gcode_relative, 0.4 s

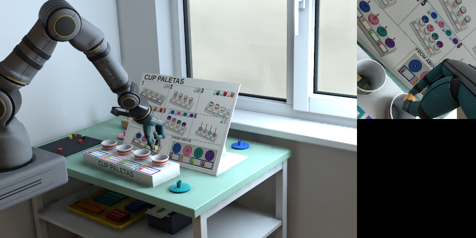R 506 -108 99, 0 0 -100, 100 -2 0, 3, tips 13 28 104, 13 49 106, 5 37 59. Base. Camera -589 -1165 640, 72 63 -29, 64 -76 -6

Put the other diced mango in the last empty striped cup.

G91 G1 X0.1 Y-0.7 Z-1.1 A-0.1 B0.0 C-0.4 S0.0
